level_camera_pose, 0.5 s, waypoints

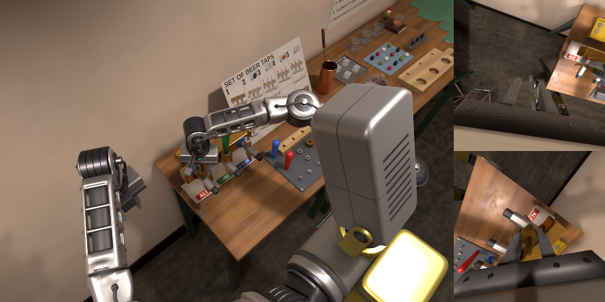R -101 865 519, 0 100 0, -100 0 4, 32. L -254 699 311, 0 100 0, 72 0 70, 34. Base. Camera 1052, -2 82 57, 100 3 0
R475716380500600500400500504032 L437675328500600500572500570034 B500500500

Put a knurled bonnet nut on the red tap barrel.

R475717380500600500400500505042 L436675328500600500572500570034
